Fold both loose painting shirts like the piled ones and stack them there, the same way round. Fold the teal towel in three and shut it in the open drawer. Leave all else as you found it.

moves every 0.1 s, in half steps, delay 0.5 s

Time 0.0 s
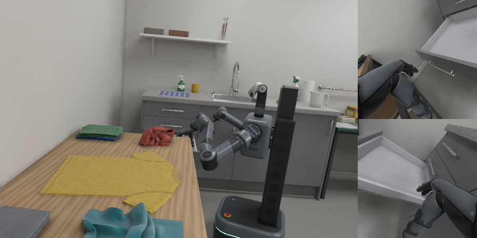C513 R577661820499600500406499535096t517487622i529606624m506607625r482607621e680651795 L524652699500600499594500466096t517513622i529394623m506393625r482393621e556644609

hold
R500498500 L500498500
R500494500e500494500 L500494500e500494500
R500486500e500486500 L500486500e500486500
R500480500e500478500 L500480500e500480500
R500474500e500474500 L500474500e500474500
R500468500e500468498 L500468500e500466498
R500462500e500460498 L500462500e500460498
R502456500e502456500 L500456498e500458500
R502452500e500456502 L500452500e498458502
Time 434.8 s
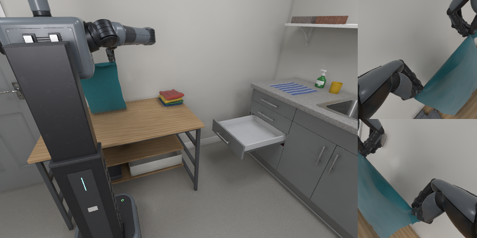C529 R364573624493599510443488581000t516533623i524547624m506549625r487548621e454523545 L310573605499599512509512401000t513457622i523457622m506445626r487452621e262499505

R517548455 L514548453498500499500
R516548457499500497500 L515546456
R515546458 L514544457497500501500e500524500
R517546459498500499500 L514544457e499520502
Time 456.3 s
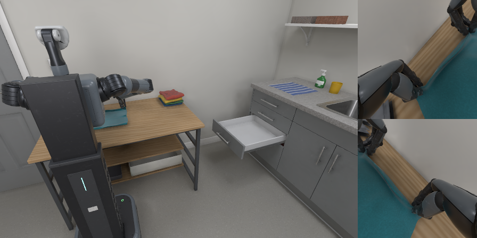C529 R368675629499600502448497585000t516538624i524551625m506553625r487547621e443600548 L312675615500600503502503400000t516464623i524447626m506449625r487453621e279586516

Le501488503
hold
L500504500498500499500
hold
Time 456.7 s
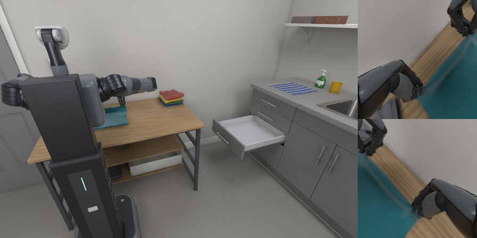C529 R369667624498600504448495585000t516538624i524551625m506553625r487547621e450596545 L314667610500600505502505400000t516464623i524448626m506449625r487453621e273581513

hold
L500498500
R498500499 L498498499
R501494494 L499494493
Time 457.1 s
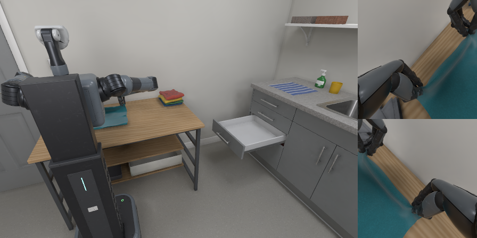C529 R370666623498600504448495585000t516538624i524551625m506553625r487547621e451595545 L314665609500600506502506400000t516464623i524448626m506449625r487453621e271578513

R504482484 L502484483
R510474473502500501500 L505474473503500499500
R512470465 L507468465
R512470461502500501500e533472481 L510470460502500501500
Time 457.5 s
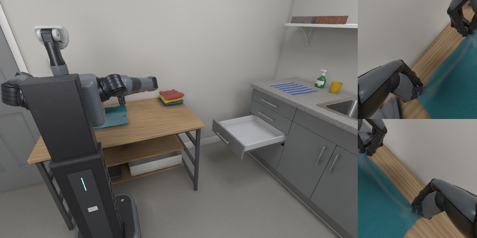C529 R370666623498600504448495585000t516538624i524551625m506553625r487547621e451595545 L314665609500600505502505400000t516464623i524448626m506449625r487453621e271578513

R512474456502500501500 L512472456
R514478453502500501500 L513478450500500500500
R516480445 L513480446501500498500
R517482439502500501500 L516482440503500499500e476484478
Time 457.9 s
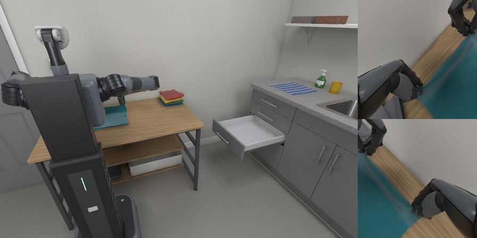C529 R371662619497600505448494585000t516538624i524551625m506553625r487547621e454593543 L315662605500600506502506400000t516464623i524447626m506449625r487453621e268576511

R518486437 L516486436
R520496436502500501500 L519494435502500501500
R519504435504500502500 L517502434502500501500
R518510437503500504500 L519510435504502500500e482508483
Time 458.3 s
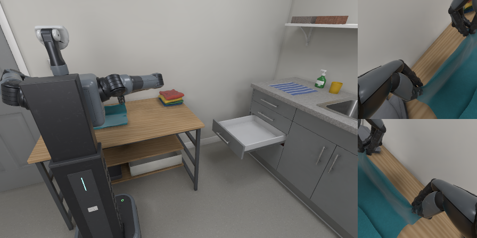C529 R374657609496600506448493585000t516538624i524551625m506553625r487547621e462588538 L318656595500600508502508400000t516464623i524447626m506449625r487453621e263572507

R515512438503500504500 L516514436
R514518444504500502500 L515518442503500499500
R513524450504500502500 L513522450504500500500
R512526456504500502500 L512526456504500500500
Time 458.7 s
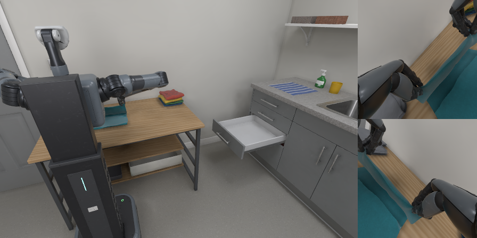C529 R378654597496600508448491585000t516538624i524551625m506553625r487547621e469584531 L321654583500600510502510401000t516464623i524447626m506449625r487453621e257570502

R512530461504498502500 L510530460504500500500e499530497
R509532466504498502500 L510532464504500500500e499528497
R511530472503500504500 L509532471504500500500e499528497
R508522481 L506524480e504518502
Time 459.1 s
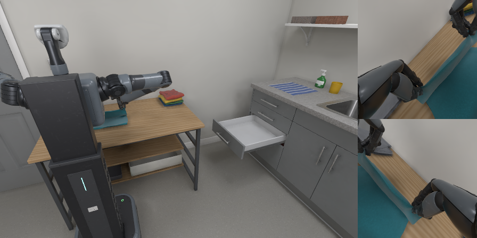C529 R382658583494599511449487585000t516538624i524551625m506553625r487547621e475581523 L326657568500599513502513401000t516464623i524447626m506449625r487453621e254574498

R503512490502500501500 Le502508501
hold
hold
L498500499
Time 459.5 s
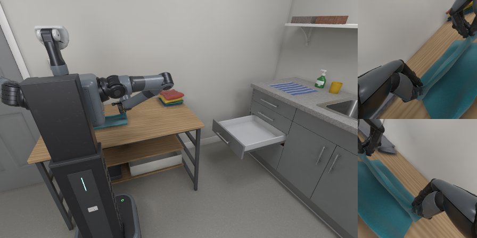C529 R384663575492599514448484584000t516538624i524551625m506553625r487547621e478583519 L328663560500599516502517401000t516464623i524447626m506449625r487453621e253580497

R500500500
R500506496 L502506492503500499500
R503512490504500502500 L503512486
R506518485505500503500 L504518480504500500500
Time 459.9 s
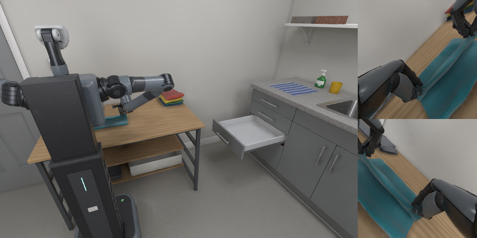C529 R385666573491598515449483584000t516538624i524551625m506553625r487547621e478584517 L329666558499598518502518402000t516464623i524447626m506449625r487453621e253583497

R507522483505500503500 L507522479507500499500
R506526485505500503500 L506526480507500499500
R505528487504500505500 L503528486504500500500
R504526488503500504500 L504526488504500500500e508522502
R503524490504500502500 L503524490e505514503
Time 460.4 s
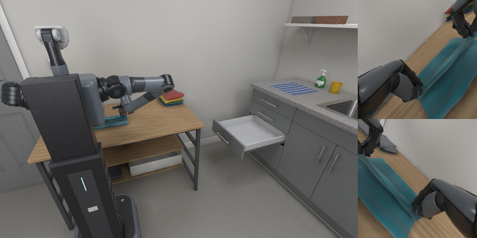C529 R385667572491598516449482584000t516538624i524551625m506553625r487547621e479585516 L329667557500598519502519402000t516464623i524447626m506449625r487453621e253584496

R501514494 L501514494
R499506497
L498502499
hold
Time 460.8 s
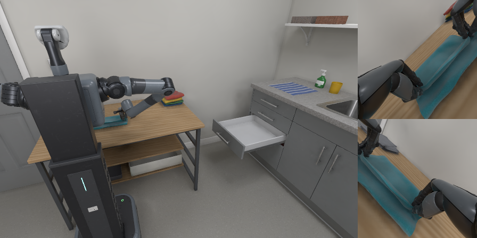C529 R386674568488597519449477583000t516538624i524551625m506553625r487547621e480590513 L330673552500597523502523403000t516464623i524447626m506449625r487453621e253590495

hold
R501500498496500498500t507538479i498478489m500488494r500502500 L501500498497500501500t506463481i498525488m500510494r500498501
R500500496495500497500t503518491i500494496m500501497r499512501 L502500496496500500500t503481492i499507496m500498498r499490501
R500502496493500496500t501491499i501516501m500517500r498522501 L502500496494500499500t501507499i501487499m500483500r498480501
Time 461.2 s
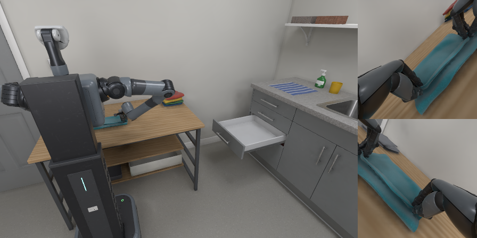C529 R387676567488597521450476583000t516539624i524551625m506553625r487547621e480592512 L330675551500597524502524403000t516464623i524447626m506449625r487453621e254592496

R500500496493500496500t501479500i502521500m500521500r498523500 L500498496493500501500t501519500i502478499m500480500r498478501
R501498494495500497500t502475501i502521499m500519500r499514499 L500498496493500501500t501523501i502479499m500482500r499487499
R503498495495500497500t500484501i501513499m500509500r499509499 L501498494494500499500t500515501m500489500r499490499
R503498495494500494500t500495500 L502498492494500499500t500505500i500496500
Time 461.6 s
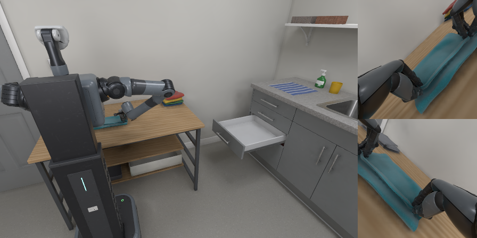C529 R387676567489597519449477583000t516538624i524551625m506554625r487548621e480592512 L331676551499597523502523403000t516464623i524447626m506448625r487451621e254592496

R502498492494500494500i500501500 L504498493493500501500
R502498492495500497500t500501500m500499500 L503498495493500501500r500498500
R501496494495500497500 L503498495493500501500t500499500
R501498494493500496500 L501498494493500501500
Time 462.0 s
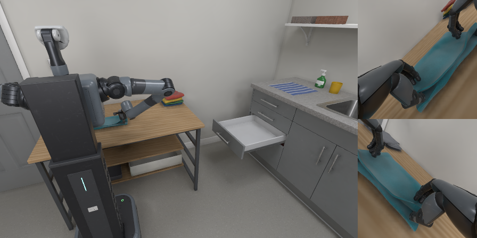C529 R387676565491598515449483584039t517519624i526573625m506575625r485572621e480591513 L331676550500598518502518402038t517481623i526426625m506427624r485430621e254591496

R502498492493500496500 L502498492493500501500
R502498492493500496500 L502496492493500501500
R502496492493500496500 L502496492494500499500
R502496492493500496500 L501496494492500498500
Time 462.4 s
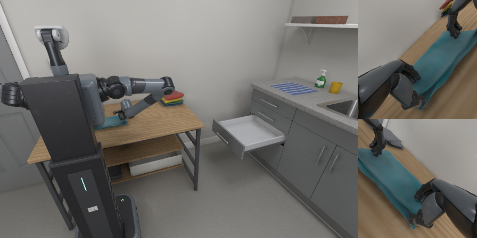C529 R388676564494599511449488585043t517517624i526576624m506576625r485576621e479589514 L331675548500599513502513401043t517483623i526424625m506424624r485424621e254590496

R502496492494500494500 L504496493491500500500
R502496492494500494500e497486510 L504496493493500501500
R502496492495500497500 L504496493493500501500e502488505
R500498496496500498500 L500498496e502486505
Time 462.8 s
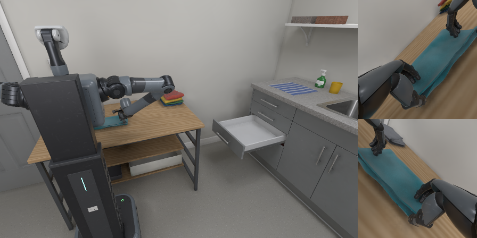C529 R388675562497600506448494585042t517517624i526576624m506576625r485576621e479587515 L332675546500600508502508400042t517482623i526424625m506423624r485424621e254588497

R501500498 Le501494503
hold
hold
R499500502504500502500t500498500i500502500m500502500r500502500 L500500500503500499500t500502500i500498500m500498500r500498500
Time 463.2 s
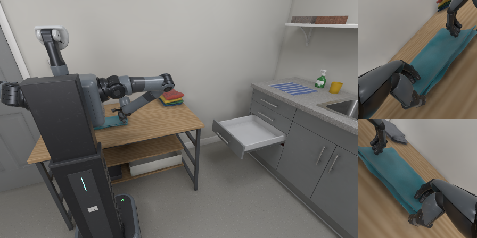C529 R389674560500600501448499585042t517517624i526576624m506576625r485576621e479585517 L332674545500600502502502400042t517482623i526424625m506423624r485424621e254587497

R499502502507500504500 L501502498507500499500
R500504500509500505500 L499506497511500501500m500499500
R499508497510500507500 L498510499512500499500
R500512500511500508500 L497514501512500499500
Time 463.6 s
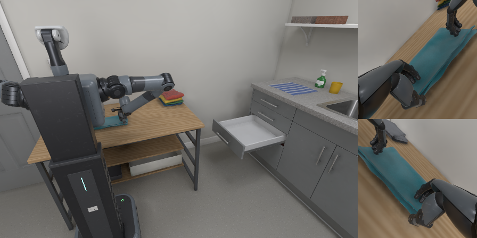C529 R389674560501600500448500585042t517517624i526576624m506576625r485576621e479584517 L332674544500600500502500400042t517482623i526424625m506423624r485424621e254585498

R501516503511500506500 L499516502512500499500
R500520504509500505500 L501518503511500501500
R499522506507500504500 L500520504509500500500
R500514504505500503500 L501514503
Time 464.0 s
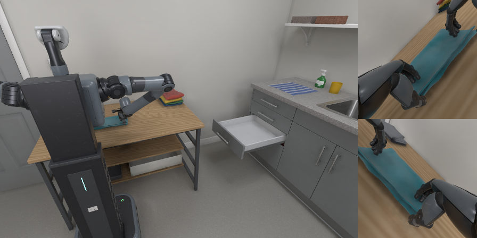C529 R389675560498600505448495585046t517515624i526578624m506578625r485578621e479585516 L332674544500600506502506400046t517484623i526422625m506422624r485422621e254587497

R500506500
L500508500500500500500
R499506502 L497508501
hold
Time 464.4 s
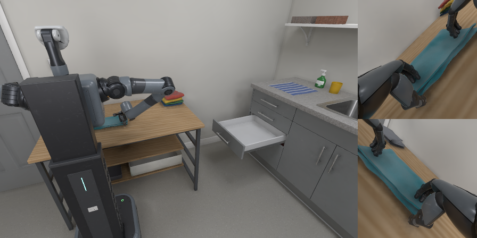C529 R388679561493599512449486585046t517515624i526578624m506578625r485578621e480589514 L332678545500599514502514401046t517484623i526422625m506422624r485422621e254592496

Rt500504500i500498500m500497500r500497500 Lt500497500i500503500m500502500r500503500
R498506504t500506500i500496500m500495500r500495500 L499508502t500495500i500505500m500504500r500505500
Ri500495500m500495500 L498508504m500504500
R499506506t501505500i500496500m500495500r500495500 L499508506i500505500m500504500r500505500
R499506506t501505500i500496500m500495500r500495500 Lt500496500i500505500m500504500r500505500
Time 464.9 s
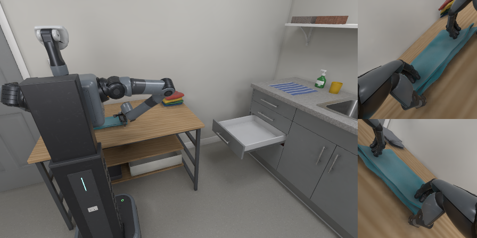C529 R388679561493599514449485584046t516515624i526578624m506578625r485578621e480591513 L332678545500599516502516401046t517484623i526422625m506422624r485422621e255593496

R499506506i500496500m500495500r500495500 L497506505i500505500m500504500r500505500
Rt500504500i500496500m500494500r500495500 L497506505t500496501i499505500m500504501r500505500
R500506504t500505500i500496500m500494500r500495500 L498506504t500496501i499506500m500504501r500505500
R500506504t500505500i500496500m500494500r500495500 L498508504t500496500i499506500m500504500r500505500
Rt500505500i500496500m500494500r500495500 L500508504t500493500i499507500m500505500r500505500
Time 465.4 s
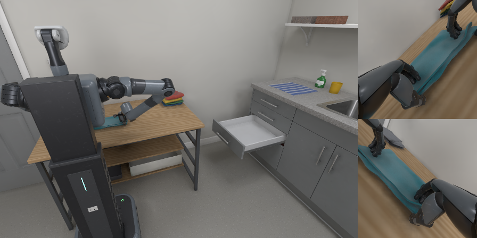C529 R388679561492599514449485584039t516519624i526574625m506574625r485573621e479591513 L332679546500599516502516401040t517482623i526426625m506426624r485426621e255594496

R501506503t500505500i500496500m500494499r500495500 L500508504i499507500m500505500r501506500e505496507
R501506503t500505500i500495500m500493499r500495500 L498508504t500494499i499508499m500505500r501506500
R501506503t500506500i500495500m500499499r500495500 L498508504t500493499i499509499m500505500r501506500
R501506503t500506500i499495500r500495500 Li499508499m500505500r501506499
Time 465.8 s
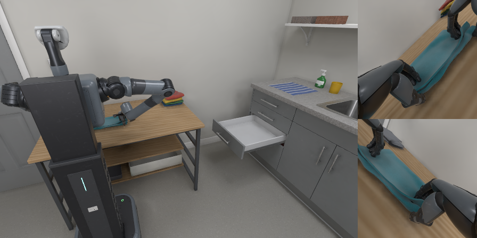C529 R387679562492599514449484584028t517524624i526570625m506568625r486567621e479592514 L332678547500599516502516401031t517479624i526431625m506431625r486433621e255593496

R501506503t500507500i499494500r500494500 L497508501i500502499m500505500r501507499
Rt500508499i499493499r501494500 Lt499499500m500503500r501506499
Ri500497499r501494500 Lt501483495i499513496m500505498r500504500
R502508501t502519494i499488496m500496499r500501499 Lt503468487i498522492m500509495
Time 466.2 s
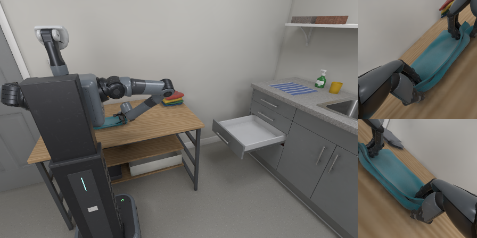C529 R387679563492599514449484584019t517529624i525566625m506563625r486561621e479592514 L332678548500599517502517401020t517473624i525437626m506436625r486439622e255593497

Rt504533485i498480492m500491497 Lt505458479i498527488m500512494
R502508501t506541476i498473488m500488495 Lt504463481
R502508501t506538478 Lr500502499
Ri498475489 Lt504464481i498525488m500511495r500503499
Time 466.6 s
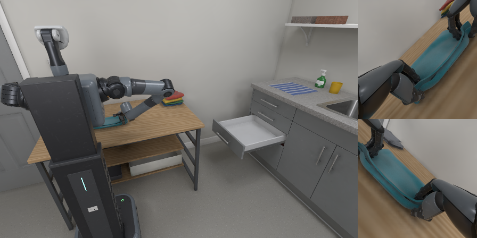C529 R387679564492599514449484584014t517533625i525563626m506563624r487555622e479592514 L332678549500599517502517401017t517472624i525439625m506439625r487445621e255593497

Lm500512496
Lt504464481i498526488
Rr500498500 Lt504463480m500512495r500504499
R502498501500500500500 L496500498500500500500t504462480i498527487m500513494
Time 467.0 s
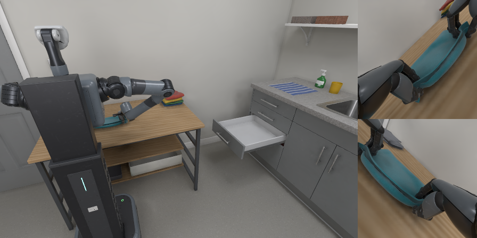C529 R386679564492599514449484584006t517540623i525561625m506563624r487556621e479592514 L332678549500599517502517401006t518464622i524444625m506441623r487446622e255593497

R504488502502500501500 L496490500502500501500r500504499
R503476504504500502500 L495480502504498500500i498527487
R501468503504500502500i498475489 L496468503506498501500m500512495r500504500
R502462505505500503500 L495462504504500500500t505461479
R500460509 L494462508504500500500i498527486m500513494e490472497
R498464512504500502500t506536479 L495464509504500500500i498528486r500503499
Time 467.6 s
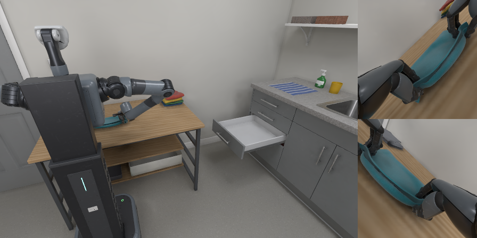C529 R386679564492599514449483584005t517540623i525561625m506563624r487556621e479592514 L332678549500599517502517402005t518465623i524445625m506442624r487447622e255592497

R499466515504500502500 L495466513
R498470512m500487495 L495470513502500501500t505460479
R499474511502500501500 L496476512504500502500
R500484509 L497486505i498528486m500513494
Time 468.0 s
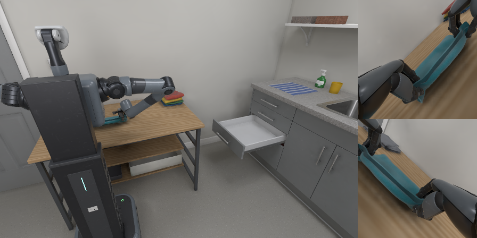C529 R386672565489598518449479584005t517540622i525561625m506563624r487556621e480587513 L332671549500598521502521402004t518465623i524445625m506444624r487450622e253590495

L499494502
Lt505459478i498529486
hold
R500498500 L498500499m500514494
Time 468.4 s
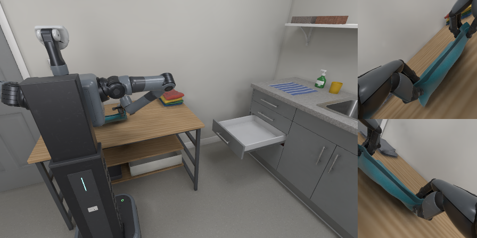C529 R386664568488597519450477583005t517540622i525561625m506563624r487556621e480582514 L331664552500597523502523403003t518465623i524446626m506444624r487450622e252585495

R499486506 L495488504t505458477i498529485m500514493
R495470513 L492470511e493472496
R490458515 L487458516t505457477e490464493
R486452518 L483452518500500500500e488462489
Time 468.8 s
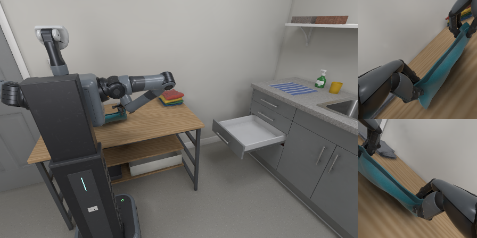C529 R385662569488597520450476583005t517540622i525561625m506563624r487556621e480581514 L331662553499597524502524403003t518465623i524446626m506444625r487450622e252584495

R482450517 L480450516e485460481
R477448517 L475450514e483456477
R473450513 L471452512m500514493
R465456506501498498500e496534512 L468454510
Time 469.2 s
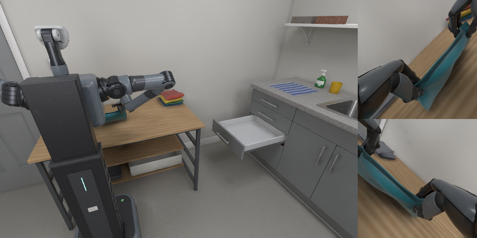C529 R385659570487597520450476583005t517540622i525561625m506563624r487556621e480579514 L330659554499597525502525403003t518465624i524447626m506445625r487451622e251582495

R448470495503492499500e493670478 L473468504
R463482494500494500500e471756435 L481480501
R505488503498506499500e481646447 L488488501
R513490505e482568470 L489488499
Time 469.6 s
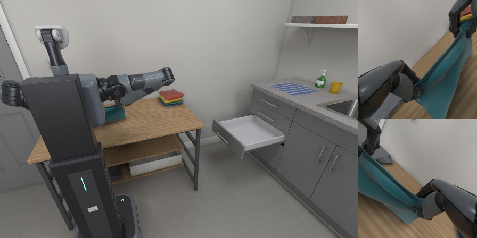C529 R381650573487597520450476583005t517540622i525561625m506563624r487556621e479575516 L326650557500597524502524403003t518465624i524446626m506445625r487451622e248573491

R497490501e470570480 L487490500
R487490500500500500500e466566487 L485490499
R485490499e471542498 L485490499
R477486497e417606474 L477486497
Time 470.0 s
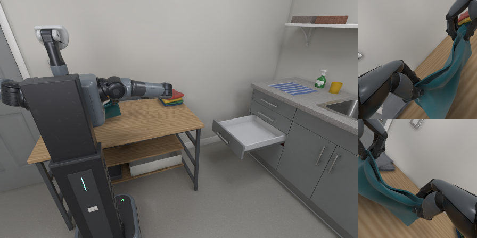C529 R371641574487597520447475581005t517540622i525560625m506563624r487556621e476604512 L320641559500597524502524403003t518465624i524447626m506445625r487451622e245568485

R464478495e424582503 L463480494
R455476492e465510545 L455478492
R456480493e488480557 L455480492
R469488495e492484541 L467488494
